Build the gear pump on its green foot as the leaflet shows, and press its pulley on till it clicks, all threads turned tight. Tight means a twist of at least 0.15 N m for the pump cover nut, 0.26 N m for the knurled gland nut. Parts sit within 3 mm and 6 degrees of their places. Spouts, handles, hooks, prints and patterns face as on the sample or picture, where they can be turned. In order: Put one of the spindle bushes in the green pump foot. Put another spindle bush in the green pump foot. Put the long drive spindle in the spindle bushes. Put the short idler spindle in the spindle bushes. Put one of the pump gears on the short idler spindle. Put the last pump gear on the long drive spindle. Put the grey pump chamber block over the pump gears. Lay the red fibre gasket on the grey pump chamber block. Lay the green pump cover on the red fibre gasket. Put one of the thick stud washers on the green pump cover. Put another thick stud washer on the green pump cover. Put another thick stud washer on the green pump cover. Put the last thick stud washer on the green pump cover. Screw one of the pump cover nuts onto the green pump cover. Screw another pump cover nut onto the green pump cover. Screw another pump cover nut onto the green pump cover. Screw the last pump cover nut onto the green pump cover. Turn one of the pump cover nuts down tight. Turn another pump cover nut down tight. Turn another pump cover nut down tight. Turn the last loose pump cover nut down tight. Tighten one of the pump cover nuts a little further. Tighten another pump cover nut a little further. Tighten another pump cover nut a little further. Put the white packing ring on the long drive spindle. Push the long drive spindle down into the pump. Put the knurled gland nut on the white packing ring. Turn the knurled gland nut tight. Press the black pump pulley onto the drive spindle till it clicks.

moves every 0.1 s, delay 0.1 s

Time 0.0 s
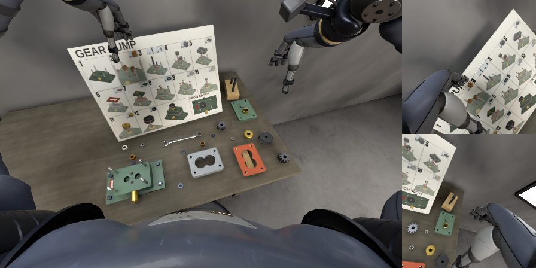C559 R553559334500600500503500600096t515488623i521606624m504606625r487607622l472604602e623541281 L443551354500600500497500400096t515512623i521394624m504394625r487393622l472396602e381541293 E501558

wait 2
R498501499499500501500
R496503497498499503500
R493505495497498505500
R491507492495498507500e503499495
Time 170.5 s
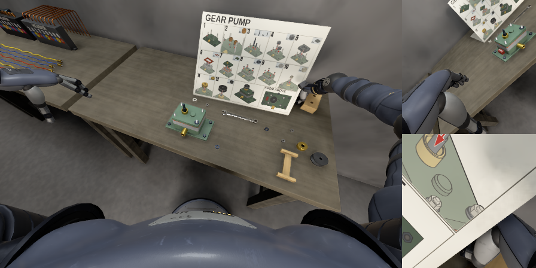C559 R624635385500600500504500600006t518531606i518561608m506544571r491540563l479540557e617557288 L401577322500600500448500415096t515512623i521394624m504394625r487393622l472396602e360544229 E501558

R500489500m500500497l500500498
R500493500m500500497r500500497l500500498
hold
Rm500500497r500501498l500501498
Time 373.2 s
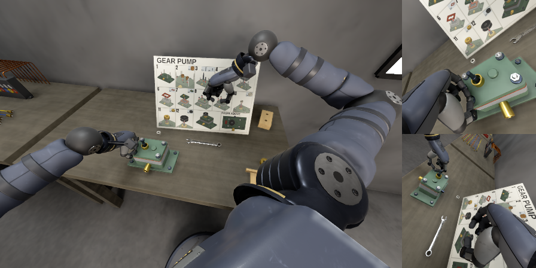C548 R515579360500600500405500532009t518530606i517565608m506543574r490540566l479539560e604554318 L431617330500600499486499401002t518466607i518442609m506455563r490457556l478458551e384568239 E458548

hold
hold
L500501500500505500500
L501501500499510500500
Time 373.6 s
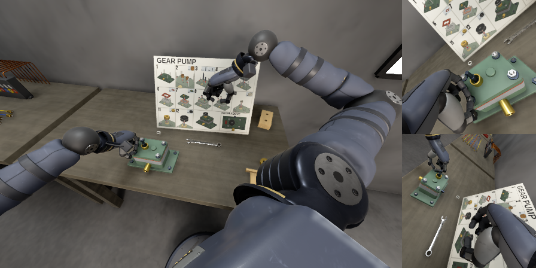C548 R515579360500600500405500532009t518530606i517565608m506543574r490540566l479539560e604554318 L431617330500600500480500402002t518466607i518442609m506455563r490457556l478458551e384568238 E458548

L501501501499512500500
L501501500500512500500
hold
hold
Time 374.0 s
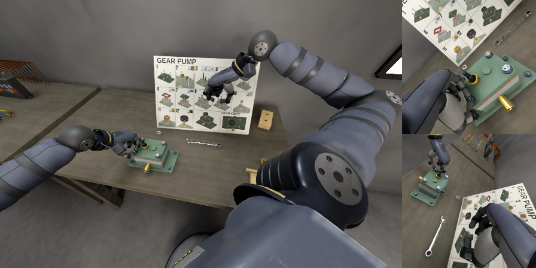C548 R515579360500600500405500532009t518530606i517565608m506543574r490540566l479539560e604554318 L431617330500600500466500406002t519466607i518442609m506455563r490457556l478458551e384568238 E458548

L501501500500501500500
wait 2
Lt501481489i504519487
Lt500493496i501507496
Lt500501500i500499500
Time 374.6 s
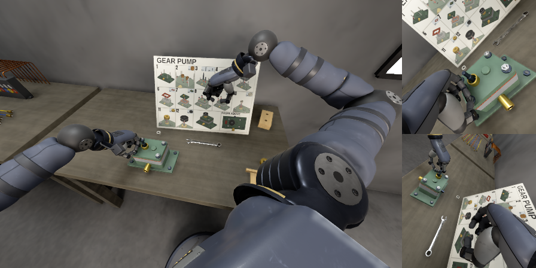C548 R515579360500600500405500532009t518530606i517565608m506543574r490540566l479539560e604554318 L431617330500600500465500406003t518467607i518442609m506455563r490457556l478458551e384568238 E458548

Lt500502500i500498500
L500501500t501504501i500496500
Lt500505502i499496500
Lt499505500i499495500m500501505r500500503l501502502
Lt499501499i500497499m500501506r500503506l500501504
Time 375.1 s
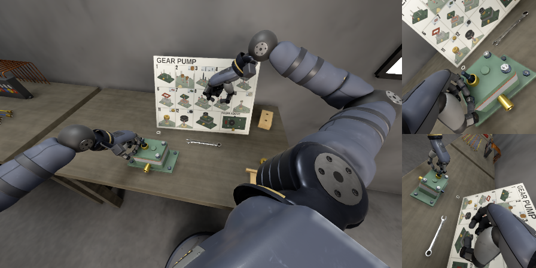C548 R515579360500600500405500532009t518530606i517564608m506543574r490540566l479539560e604554318 L431618330500600500465500406011t518472607i518436609m506456566r490458558l479459552e384568238 E458548

Lt499499499m500500506r500501504l500501504
Lm500500506r500503504l500501502
Lm500500505r500502503l501502503
Lr500501503l501501503
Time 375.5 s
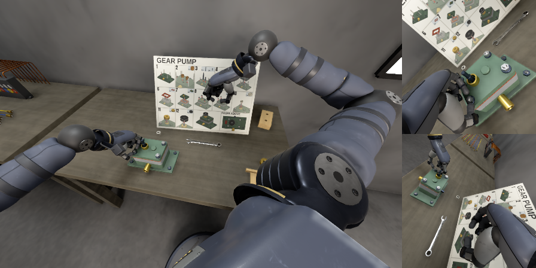C548 R515579360500600500405500532009t518530606i517564608m506543574r490540566l479539560e604554318 L431618330500600500465500406010t517471607i518436608m506456573r490461563l479461557e384568238 E458548

Lm500500502l500500504
Lr500499501l500500502
Lr500499501
L500500500500498500500r500499501
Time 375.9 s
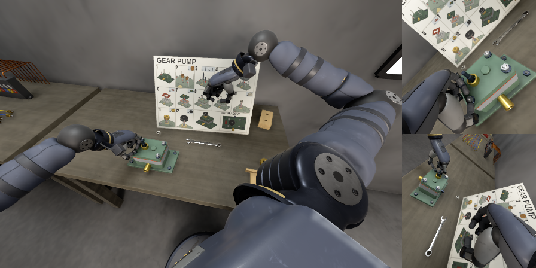C548 R515579360500600500405500532009t518530606i517564608m506543574r490540566l479539560e604554318 L431617330500600500466500406010t517471607i518436608m506456574r490460565l479461559e384568238 E458548

L500500500500491500500
L500500499500482500500r500500501
L500500498500473500500
L500500498500467500500
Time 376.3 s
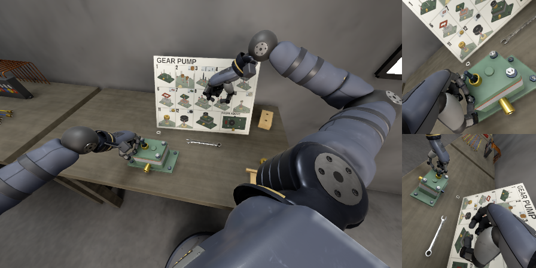C548 R515579360500600500405500532009t518530606i517564608m506543574r490540566l479539560e604554318 L431618330500600500490500401010t517471607i518436608m506456574r490460566l479461559e385568238 E458548

L500500499500464501500e508501512
L500499500500464501500
L500499500500464500500
L501500499500465500500
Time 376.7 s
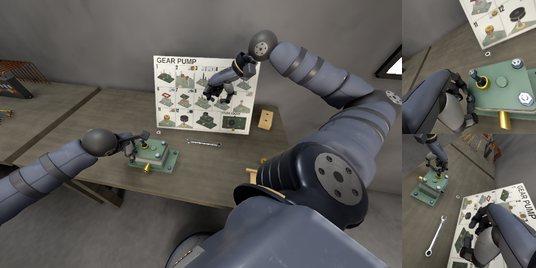C548 R515579360500600500405500532009t518530606i517564608m506543574r490540566l479539560e604554318 L431617330500600500542500409010t517471607i518436608m506456574r490460566l479461559e389570244 E458548

L500500499500470500500e516503518
L500500499500477500500
L500500499500487500500
hold
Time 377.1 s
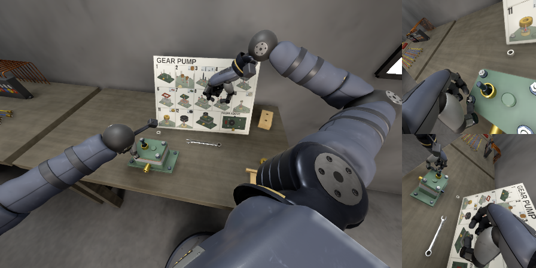C548 R514579360500600500405500532009t518530606i517564608m506543574r490540566l479539560e604554318 L431617329500600500570500429010t517471607i518436608m506456574r490460566l479461559e395571250 E458548

hold
L500500500499500501500t500496500i500504500
Lt500495500i500505500
L501500501500500500500i500505500
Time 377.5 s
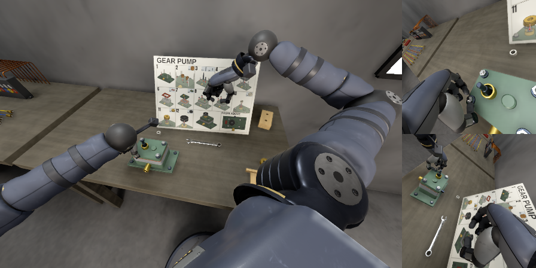C548 R515579360500600500405500532009t518530606i517564608m506543574r490540566l479539560e604554318 L431617329499600500571500429006t517468607i518439608m506456574r490460566l479461559e395571251 E458548

Lt500499500i500505500
Lt500503499i500505500
Lt500502499i500501499
Lt501491495i502508494m500500498r500500499l500500499
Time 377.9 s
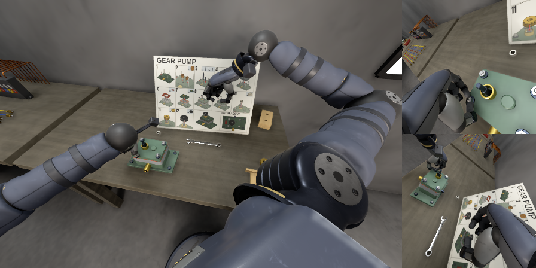C548 R515579360500600500405500532009t518530606i517564608m506543574r490540566l479539560e604554318 L431617330500600500571500429005t517469606i518442608m506456574r490460566l479461559e395571251 E458548

Lt503481491i504516489m500500497r500500497l501500497
L500500499t504477486i505520485m500500497
Lm500500497r500500497l501499497
Lt503476485i505523484m500500497r500500497
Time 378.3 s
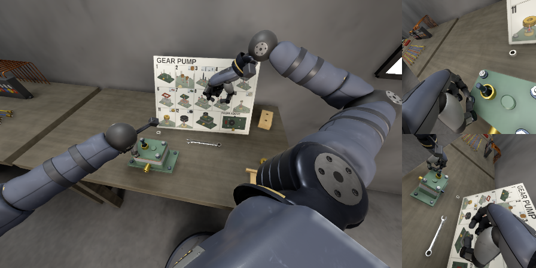C548 R515579360500600500405500532009t518530606i517564608m506543574r490540566l479539560e604554318 L431617330500600500570500429002t517466606i518442608m507456570r490460562l479460556e395571251 E458548

Li505523483m500500497r500500497l500500498
Lm500500497r500500497l500500498
L500501500500502500500
L500501500500505500500t503476484i505523482m500500497r500499497l500499498
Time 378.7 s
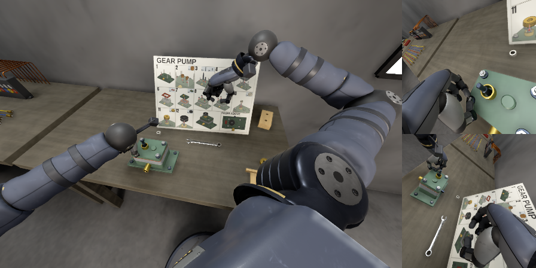C548 R515579360500600500405500532009t518530606i517564608m506543574r490540566l479539560e604554318 L431617330500600500569500428002t518466607i519442608m507456567r490460559l479460553e395571251 E458548

L500501500500507500500
L500501500500511500500m500500497l500499498
L500501500500515500500m500499498r499499499
L500501500500517500500e490495490
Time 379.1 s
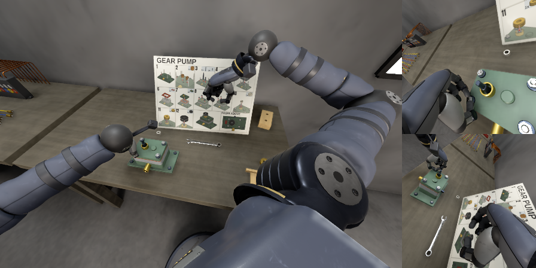C548 R515579360500600500405500532009t518530606i517564608m506543574r490540566l479539560e604554318 L431617330500600500555500417002t518466607i518442608m507455563r490459557l478459551e392571248 E458548

L500501501500517500500
L500501500500511500500m500500499r500498499l500499499
hold
hold
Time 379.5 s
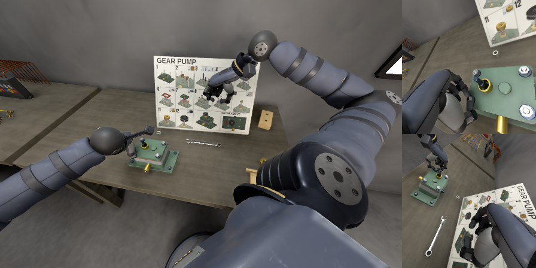C548 R515579360500600500405500532009t518530606i517564608m506543574r490540566l479539560e604554318 L431617330500600500544500410002t519466607i518442608m507455563r490457556l478458551e390569245 E458548

hold
L500501500500505500500
L500502501500510500500
L500502501500515500500
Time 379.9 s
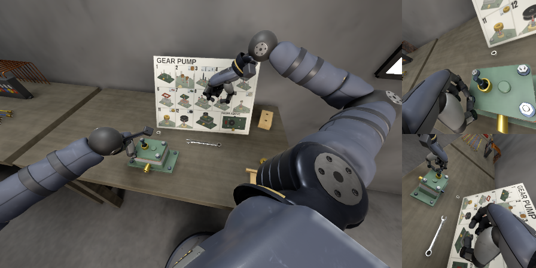C548 R515579360500600500405500532009t518530606i517564608m506543574r490540566l479539560e604554318 L431617330500600500538500407003t518466607i518442608m507455562r490457556l478458550e389569244 E458548

L500501501500517500500
L500501501500516500500
L500501501500513500500
L500501500500508500500
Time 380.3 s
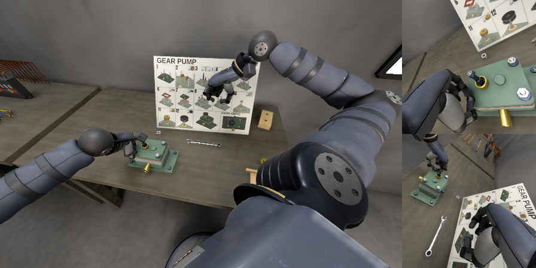C548 R515579360500600500405500532009t518530606i517564608m506543574r490540566l479539560e604554318 L431617330500600500515500401002t519466607i518442608m507455562r490457556l478458550e386569241 E458548

hold
hold
L500502500500505500500
L500502500500510500500
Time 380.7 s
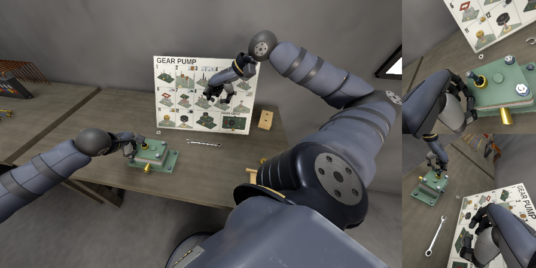C548 R515579360500600500405500532009t518530606i517564608m506543574r490540566l479539560e604554318 L431617330500600500509500400002t519466607i518442608m507455562r490457556l478458550e386569241 E458548

L500502501500514500500
L500502501500516500500e496495496
L500502501500516500500
L500502501500513500500
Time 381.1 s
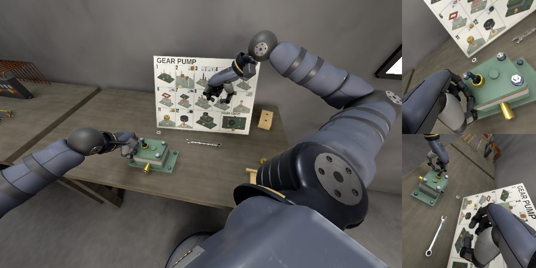C548 R515579360500600500405500532009t518530606i517564608m506543574r490540566l479539560e604554318 L431617330499600500490500400003t519466607i518442608m507455562r490457556l478458550e384567239 E458548

hold
L500502500500503500500
hold
Lt500476483i506524481
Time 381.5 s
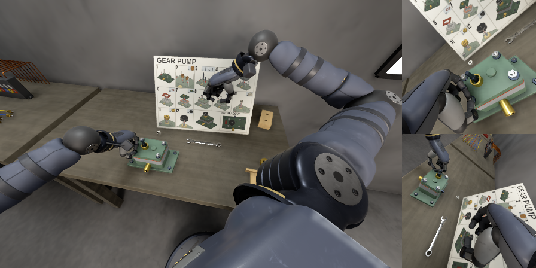C548 R515579360500600500405500532009t518530606i517564608m506543574r490540566l479539560e604554318 L431617330499600500484500401003t520466607i518442609m507455562r490457556l478458550e384567239 E458548

L500502500500501500500
L501502500500506500500
L501502500500511500500
L501502500500513500500
L501502500500512500500
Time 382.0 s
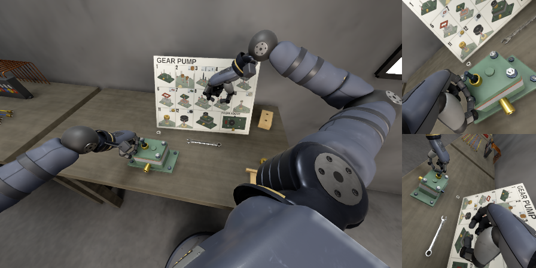C548 R515579360500600500405500532009t518530606i517564608m506543574r490540566l479539560e604554318 L431617330499600500475500403003t520466607i518442609m507455562r490457556l478458550e384567238 E458548

L501502500500508499500
hold
hold
L500500500500500500500
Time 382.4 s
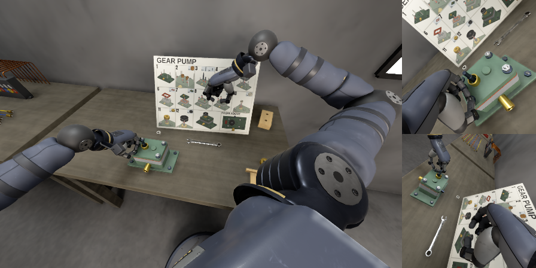C548 R515579360500600500405500532009t518530606i517564608m506543574r490540566l479539560e604554318 L431617330500600500466500406003t520466607i518442609m507455562r490457556l478458550e384567238 E458548

Lt499476483
hold
hold
Lt500479487i505521484
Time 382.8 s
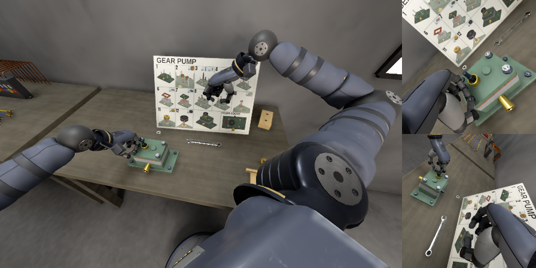C548 R515579360500600500405500532009t518530606i517564608m506543574r490540566l479539560e604554318 L431617330500600500467500406003t520466607i518442609m507455562r490457556l478458550e384567238 E458548

Lt499491495i502510494
Lt500501500i500499500
Lt500502500i500498500
Lt500504500i499496500
Lt500505501i499496500
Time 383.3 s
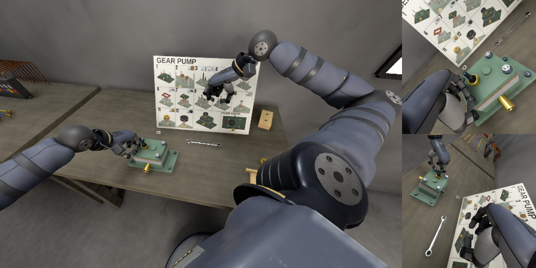C548 R515579360500600500405500532009t518530606i517564608m506543574r490540566l479539560e604554318 L431617330500600500467500406006t520469607i518440609m507455562r490457556l478458550e384567238 E458548

Lt499503500i499495500m500501504r500502503l500502503
Lt499500499i500497499m500501506r500503504l500501503
Lt499499499m500500507r500502506l501502506
Lt499499499m500500506l501501503
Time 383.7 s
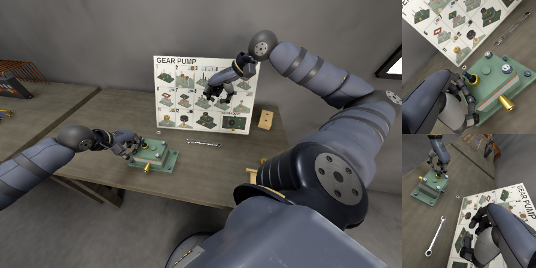C548 R515579360500600500405500532009t518530606i517564608m506543574r490540566l479539560e604554318 L431617330500600500466500406010t519471607i518436608m507456568r490460560l478460554e384567238 E458548

Lm500500505
Lm500500504r500500502l500500502
Lr500500502
Lr500500502
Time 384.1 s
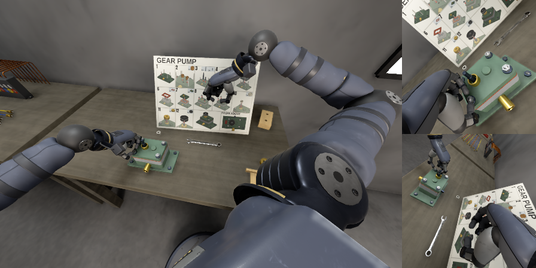C548 R515579360500600500405500532009t518530606i517564608m506543574r490540566l479539560e604554318 L431617330500600500466500406009t518470606i518436608m507456574r490460564l478461557e384567238 E458548

L500500500500492500500r500500502l500500502
L500501499499482501500
L501501498499472501500
L501500498500464500500l501500501
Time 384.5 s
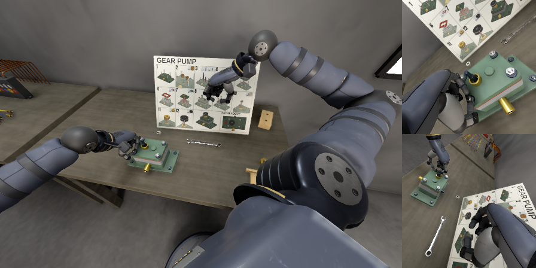C548 R515579360500600500405500532009t518530606i517564608m506543574r490540566l479539560e604554318 L431617330499600499497499400009t518470606i518436608m507456574r490460566l478461559e385567239 E458548

L500500499501460500500
L500500500501459500500
L500500499500458500500e519503524
L500500499499459500500
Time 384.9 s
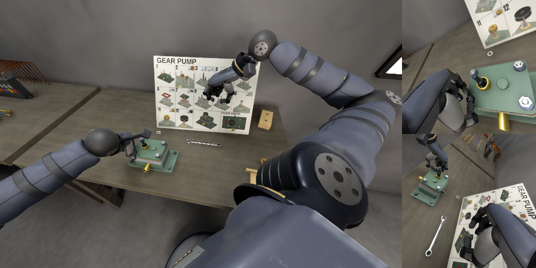C548 R515579360500600500405500532009t518530606i517564608m506543574r490540566l479539560e604554318 L431617329500600500549500413009t518470606i518436608m507456574r490460566l479461560e390570246 E458548

L500500499500464501500
L501500499500471501500
L501500499499483500500
L500500499499493500500
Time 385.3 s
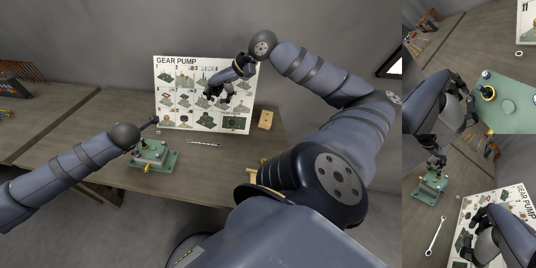C548 R514579360500600500405500532009t518530606i517564608m506543574r490540566l479539560e604554318 L431617329500600500581500441009t518470606i518436608m507456574r490460566l479461560e398572253 E458548

hold
hold
L500501501500501500500t499498500i500503500
Lt499495500i500505500
hold
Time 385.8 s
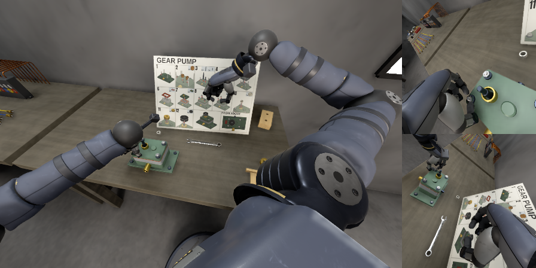C548 R515579360500600500405500532009t518530606i517564608m506543574r490540566l479539560e604554318 L431617329500600500581500441008t517469606i518437608m507456574r490460566l479461560e398572254 E458548

L499500500t500497500i500505500
Lt501503500i501505500
Li501505500
Lt501497498i501504498l500500499
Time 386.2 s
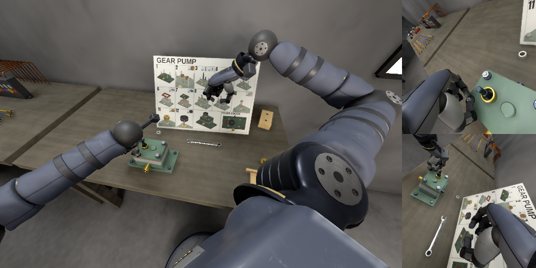C548 R515579360500600500405500532009t518530606i518564608m506543574r490540566l479539560e604554318 L431617330500600500581500441004t518468606i519443608m507456574r490460566l479461560e398572254 E458548

Lt501485493i502512492m500500497r500500498l500500498
Lt502477487i504519485r500500497l500500497
Lt503476485i504522483m500500497r500500497
Lt502475484i502523482m500500497r500500497l501500497
